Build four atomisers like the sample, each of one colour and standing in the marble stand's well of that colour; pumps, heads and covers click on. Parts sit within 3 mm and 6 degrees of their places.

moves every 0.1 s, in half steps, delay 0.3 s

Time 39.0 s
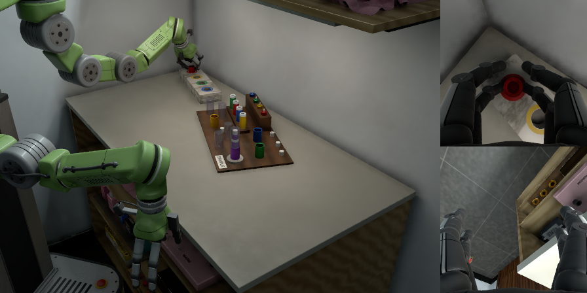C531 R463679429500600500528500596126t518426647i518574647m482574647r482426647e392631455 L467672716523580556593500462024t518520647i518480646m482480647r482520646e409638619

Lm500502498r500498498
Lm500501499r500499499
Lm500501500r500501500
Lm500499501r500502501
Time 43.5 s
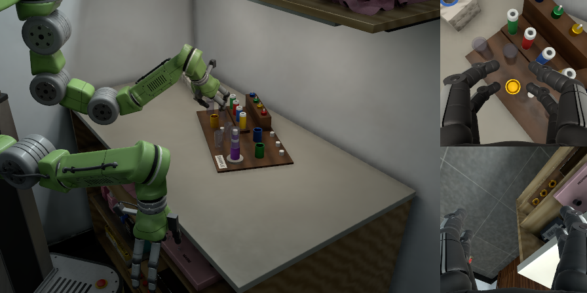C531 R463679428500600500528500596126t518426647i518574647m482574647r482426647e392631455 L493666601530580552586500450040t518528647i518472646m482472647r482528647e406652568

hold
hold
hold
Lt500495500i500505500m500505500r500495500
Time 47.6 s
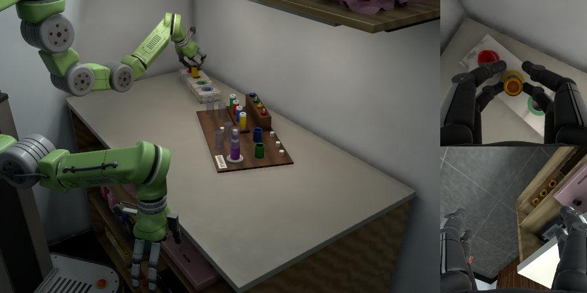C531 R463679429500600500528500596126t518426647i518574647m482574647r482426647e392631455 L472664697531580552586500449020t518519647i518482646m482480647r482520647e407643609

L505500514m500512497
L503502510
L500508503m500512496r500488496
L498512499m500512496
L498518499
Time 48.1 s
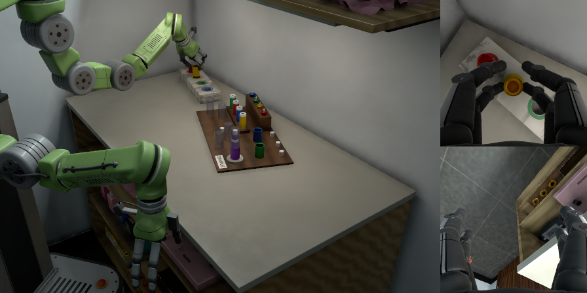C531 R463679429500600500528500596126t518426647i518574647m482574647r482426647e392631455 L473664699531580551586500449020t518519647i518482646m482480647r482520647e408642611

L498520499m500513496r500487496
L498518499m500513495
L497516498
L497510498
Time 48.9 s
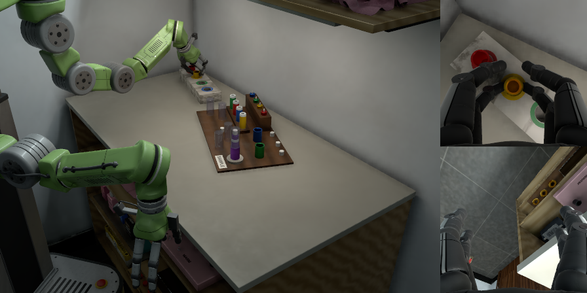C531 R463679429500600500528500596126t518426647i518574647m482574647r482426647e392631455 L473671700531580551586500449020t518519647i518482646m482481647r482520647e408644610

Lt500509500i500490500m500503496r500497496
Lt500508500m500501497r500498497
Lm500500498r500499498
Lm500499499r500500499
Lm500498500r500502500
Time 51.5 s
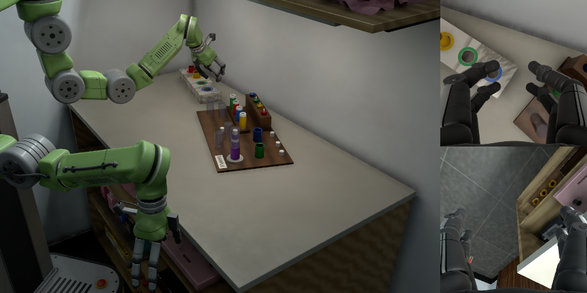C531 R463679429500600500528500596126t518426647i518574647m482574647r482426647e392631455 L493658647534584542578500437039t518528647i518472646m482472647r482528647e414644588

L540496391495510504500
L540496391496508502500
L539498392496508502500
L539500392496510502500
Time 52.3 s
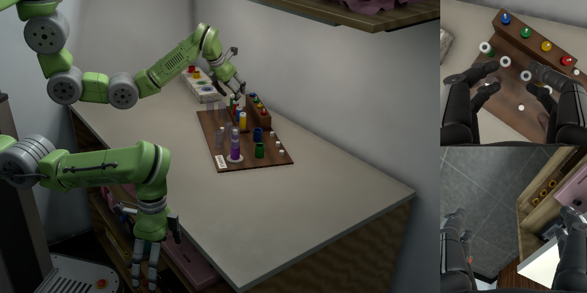C531 R463679429500600500528500596126t518426647i518574647m482574647r482426647e392631455 L510658606535587535570500428039t518528647i518472646m482472647r482528647e421641574

L540502393496510502500
L539504392495510504500
L539506392496508502500
L539510392496508502500
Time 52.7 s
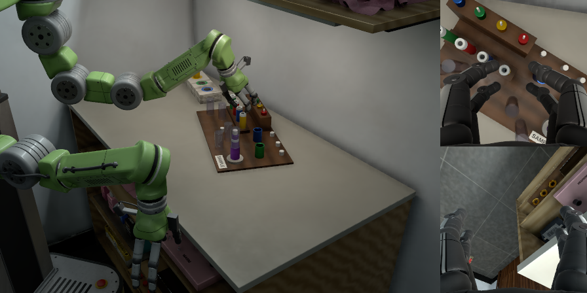C531 R463679428500600500528500596126t518426647i518574647m482574647r482426647e392631455 L519659580535589530565500424039t518528647i518472646m482472647r482528647e429636564

L534514406496508502500
L525518429497508500500
L513516458
L506508482
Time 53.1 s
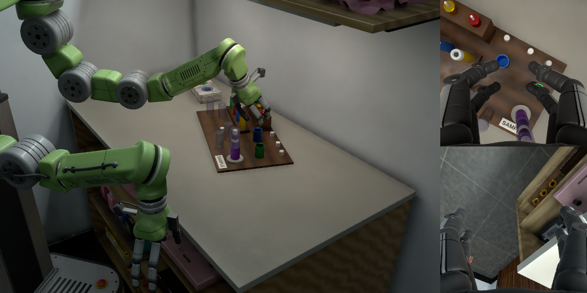C531 R463679428500600500528500596126t518426647i518574647m482574647r482426647e392631455 L527660561534590527561501421039t518528647i518472646m482472647r482528647e434632556

L500500497
hold
hold
hold
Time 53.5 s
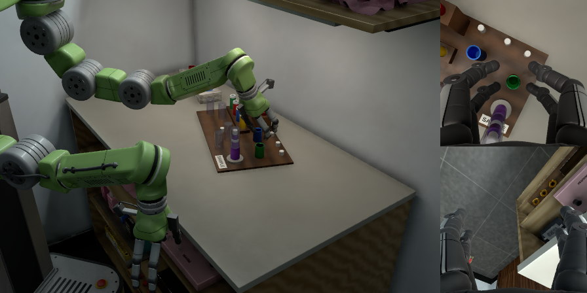C531 R463679428500600500528500596126t518426647i518574647m482574647r482426647e392631455 L531663550535590525558500419039t518528647i518472646m482472647r482528647e437630552

hold
L498498503
hold
L498498503
hold
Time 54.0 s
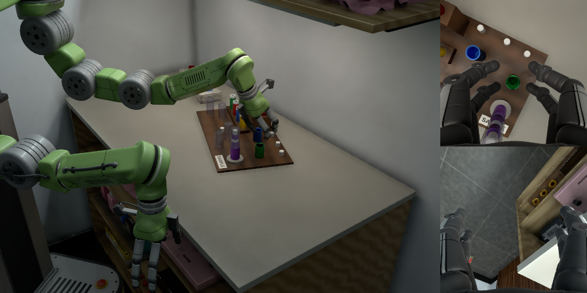C531 R463679428500600500528500596126t518426647i518574647m482574647r482426647e392631455 L531663550535590525558500419039t518528647i518472646m482472647r482528647e437630552

hold
L499508502
L499522502499500502500
L499544502
L497558500500500500500
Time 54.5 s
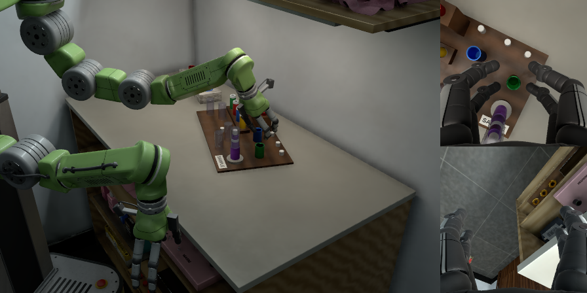C531 R463679428500600500528500596126t518426647i518574647m482574647r482426647e392631455 L531663551535590525558500419039t518528647i518472646m482472647r482528647e437630552

L497550500
L497528500
L497508500
L497502500
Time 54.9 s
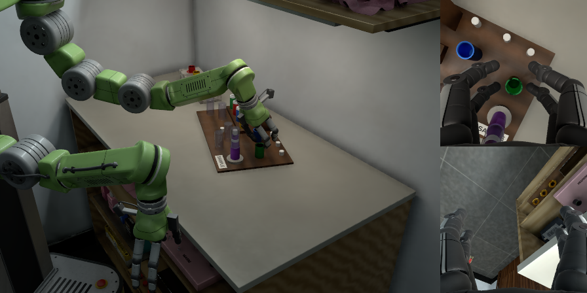C531 R463679428500600500528500596126t518426647i518574647m482574647r482426647e392631455 L531673551534591525558500419039t518528647i518472646m482472647r482528647e436633553

hold
hold
Lt500497500i500502500m500503500r500497500
Lt500495500i500505500m500505500r500495500
Lt500495500m500505500
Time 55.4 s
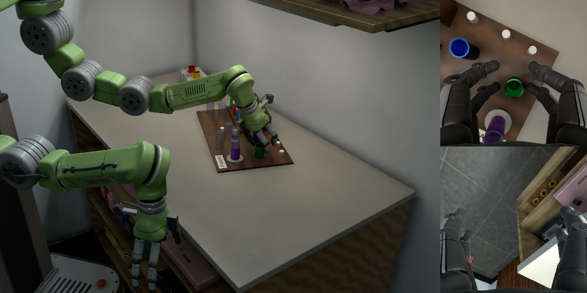C531 R463679428500600500528500596126t518426647i518574647m482574647r482426647e392631455 L531676551534591525558500419039t518528647i518472646m482472647r482528647e436635553

Lt500495500i500505500m500505500r500495500
Lt500495500i500505500m500505500r500495500
Li500505500
Lt500497499i500504499m500505499r500495499
Lt500495497i500508497m500511496r500490496
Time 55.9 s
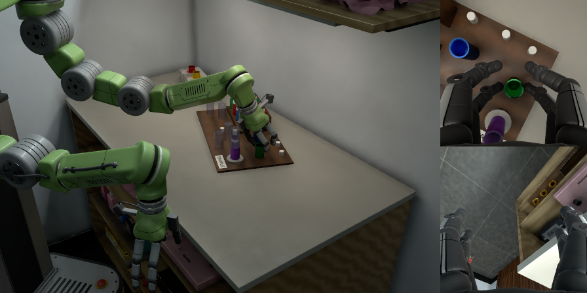C531 R463679428500600500528500596126t518426647i518574647m482574647r482426647e392631455 L531676551535591525558500419029t518522647i518477646m482477647r482523647e436635553

L497494500t500500501i500501500m500503499r500497499
L497476500t500502501i500499501r500497500
L497452500m500503500
L496424509i500498501r500496500
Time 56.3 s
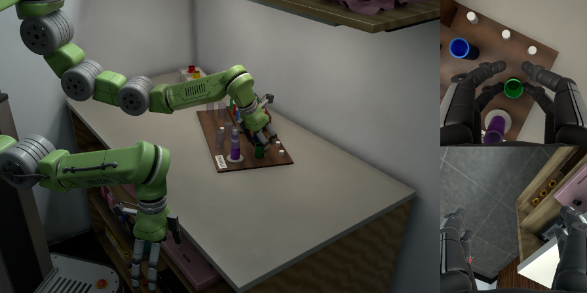C531 R463679428500600500528500596126t518426647i518574647m482574647r482426647e392631455 L531676551534591525558500419018t518517645i518483645m482480647r482521646e436635553

L489414522r500495499
L476432554m500505499r500495499
L464462583500498500500r500494499
L459482601m500506499
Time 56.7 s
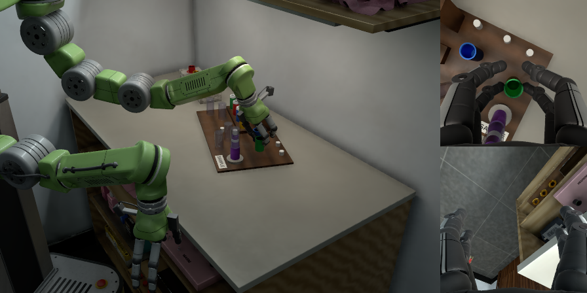C531 R463679428500600500528500596126t518426647i518574647m482574647r482426647e392631455 L531667551535590525558500418020t518519647i518482646m482479647r482521647e437632553

L458488605500496503500m500506498
L457492607500496503500r500494498
L456492604m500507498r500493498
L456494604500498500500m500507498
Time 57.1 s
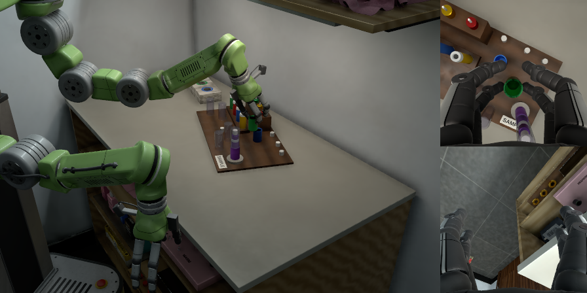C531 R463679428500600500528500596126t518426647i518574647m482574647r482426647e392631455 L525657566535590525558499419021t518519647i518482647m482479648r482520648e433632560

L458494603502496501500
L458496603m500508497r500492497
L458498603
L455498603500498500500m500509497
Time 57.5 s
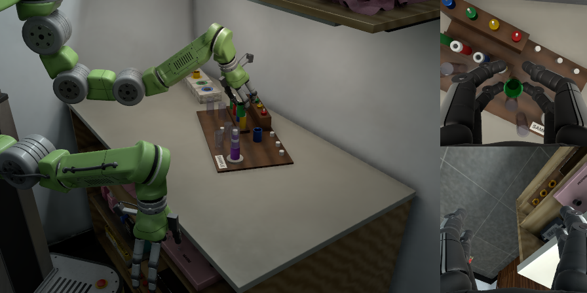C531 R463679428500600500528500596126t518426647i518574647m482574647r482426647e392631455 L516656590534591525560499420021t518519647i518482647m482479647r482520647e426636571

L456498601500496500500r500492497
L458498603r500491497
L458500603m500510497
L458500603500498500500
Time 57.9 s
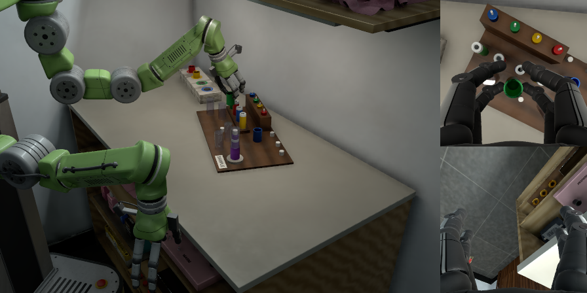C531 R463679429500600500528500596126t518426647i518574647m482574647r482426647e392631455 L508656608534591526561500421021t518519647i518482647m482480647r482520647e422637578

L456500601r500490497
L456502601502496501500m500511497
L456502601
L458504603
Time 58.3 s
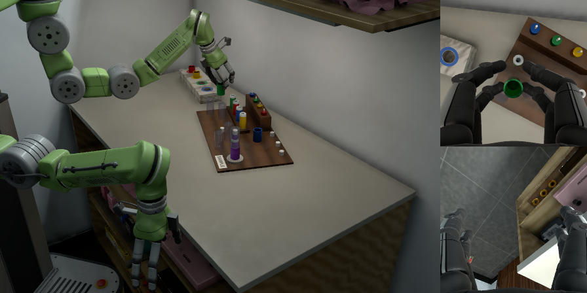C531 R463679429500600500528500596126t518426647i518574647m482574647r482426647e392631455 L500656630533591526562500422021t518519647i518482647m482480647r482520647e418638587

L458504603501498498500m500512497r500489497
L456508601501496498500
L457508600m500512496
L457512600m500512496r500488496
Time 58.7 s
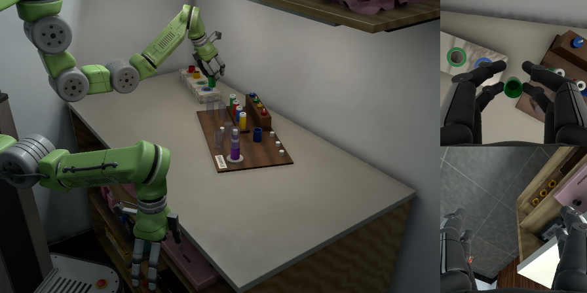C531 R463679429500600500528500596126t518426647i518574647m482574647r482426647e392631455 L491657651532591526563500423021t518519647i518482647m482480647r482520647e415637596

L459518594500498500500
L469528566m500512496
L481532536503498500500r500487496
L492522511m500513495
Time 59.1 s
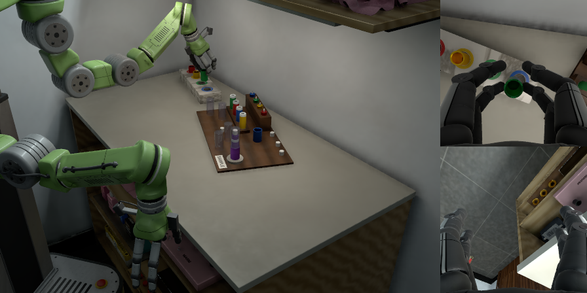C531 R463679429500600500528500596126t518426647i518574647m482574647r482426647e392631455 L483659672532591527565500424021t518519647i518482647m482480647r482520647e413635606

L496506502
Lr500486495
hold
L498498499m500513495
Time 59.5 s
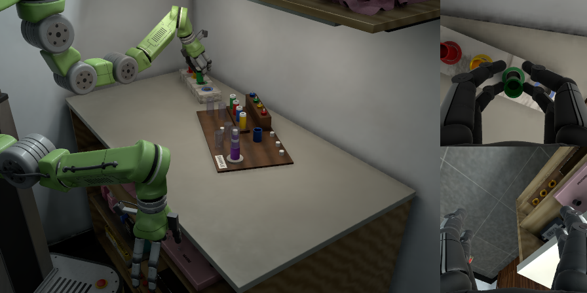C531 R463679429500600500528500596126t518426647i518574647m482574647r482426647e392631455 L479665682532591528566500424021t518519647i518482647m482480647r482520647e411636611

Lr500485495
Lm500514495
L498496496
hold
Lr500484495
Lm500515495
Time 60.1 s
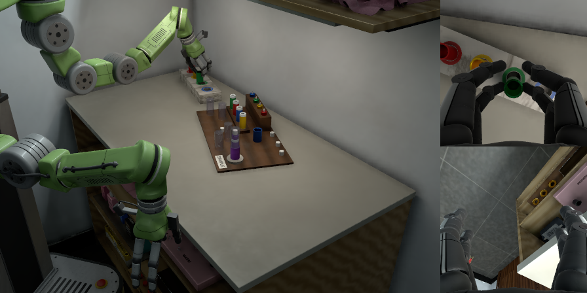C531 R463679429500600500528500596126t518426647i518574647m482574647r482426647e392631455 L479665682532591528566500425021t518519647i518482647m482480647r482520647e411636610

hold
L502498501
L507500507r500484494
L509500509r500483494
L505502506m500516494
L502508501
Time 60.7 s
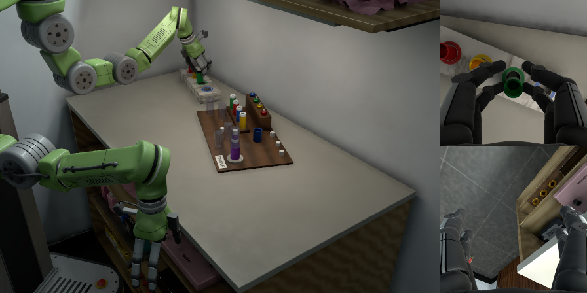C531 R463679429500600500528500596126t518426647i518574647m482574647r482426647e392631455 L480665682532591528566500425021t518519647i518482647m482480647r482520647e412636611

L498514499
L497518498
L497518498m500517494r500482494
L498518499
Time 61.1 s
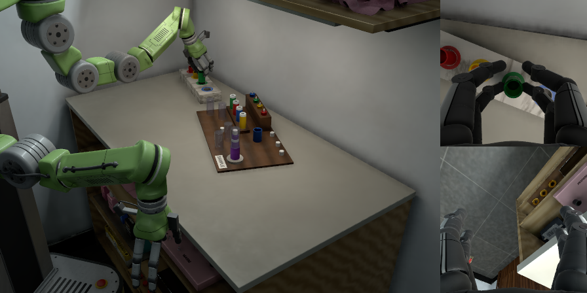C531 R463679429500600500528500596126t518426647i518574647m482574647r482426647e392631455 L481667683532591528566500425021t518519647i518482647m482480647r482520647e412636611

L498516499
L498510499r500482493
L496504499m500518494
hold
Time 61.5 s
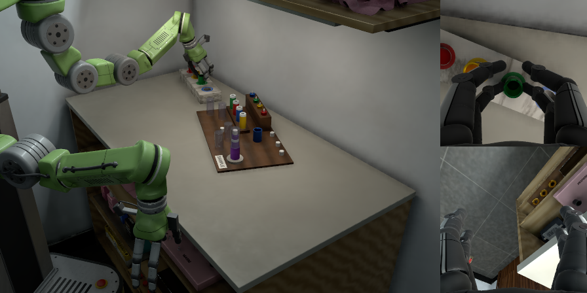C531 R463679429500600500528500596126t518426647i518574647m482574647r482426647e392631455 L481671683532591528566501425021t518519647i518482647m482480647r482520647e412638611

Lr500482493
L498498499
Lt500506500i500494500m500512494r500488494
Lt500509500i500490500m500508495r500493495
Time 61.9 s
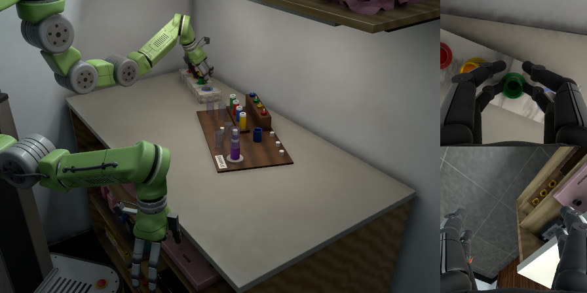C531 R463679429500600500528500596126t518426647i518574647m482574647r482426647e392631455 L481672683532591528566500425021t518519647i518482647m482480647r482519647e412638611

Lm500506495r500494495
Li500495500m500505497r500496497
Lm500504498r500497498
Lm500502499r500498499
Lm500501499r500499500
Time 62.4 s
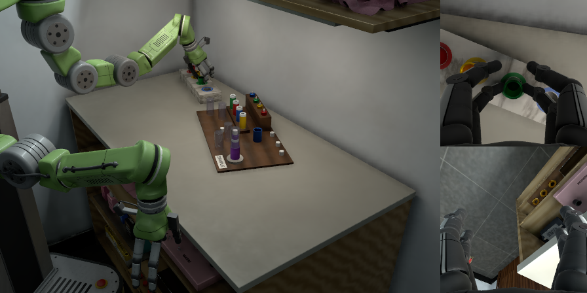C531 R463679429500600500528500596126t518426647i518574647m482574647r482426647e392631455 L481672683532591528566500425037t518527647i518474647m482480645r482520645e412638611

Lm500499500r500501500
Lm500499500r500502501
Lm500498501r500503501
Lm500496502r500504502
Lm500495502r500505502
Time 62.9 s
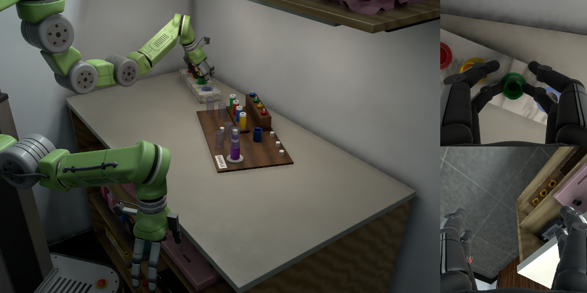C531 R463679429500600500528500596126t518426647i518574647m482574647r482426647e392631455 L481672683532591528566500425039t518528647i518472647m482478644r482521644e412638611

Lm500496501
hold
Lm500498500
hold
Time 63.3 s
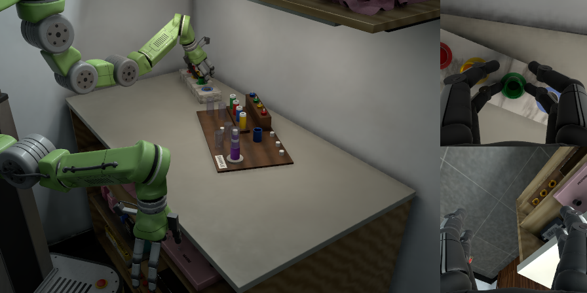C531 R463679429500600500528500596126t518426647i518574647m482574647r482426647e392631455 L481672683532591528566500425039t518528647i518472647m482475646r482525646e412638611

hold
L498476499
L501456491
L517448460501500498500
L531458424502500497500
L542468402504500495500
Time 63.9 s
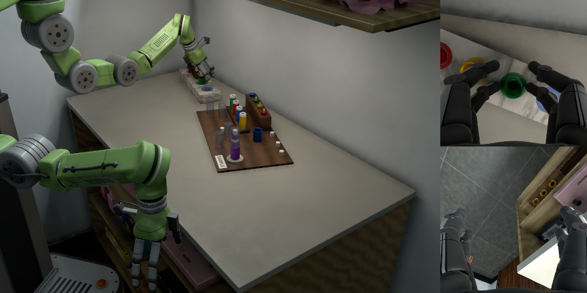C531 R463679429500600500528500596126t518426647i518574647m482574647r482426647e392631455 L481671683532591528566500425039t518528647i518472647m482472646r482527647e412638611

L544476399504500495500
L545484397502500497500
L544488399502500497500
L544490399504500495500
